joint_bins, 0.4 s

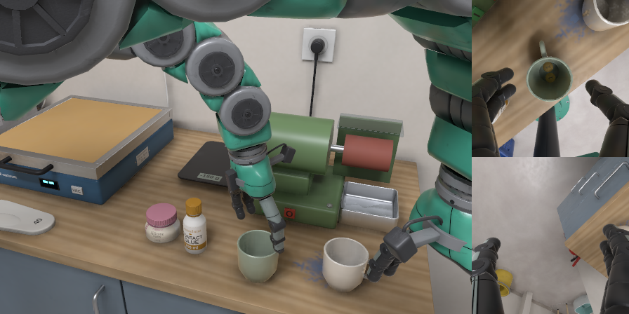R joints 27 5 5 20 -10 28 -95, 468 -489 203, 0 0 -100, 39 92 0, 126, tips 0 -75 146, 12 74 147, -12 74 147. L joints -26 11 -12 17 18 22 104, 558 -190 109, 16 -7 -98, -35 -94 1, 92, tips 0 55 145, 12 -54 147, -12 -54 147. Camera 111 -533 550, 65 59 -48, 67 -74 0

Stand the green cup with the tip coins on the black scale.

128 128 128 128 128 128 128 255 128 128 128 128 128 128 128 128 128 127 127 128 130 129 127 127 187 128 128 128 128 128 128 128 128 128
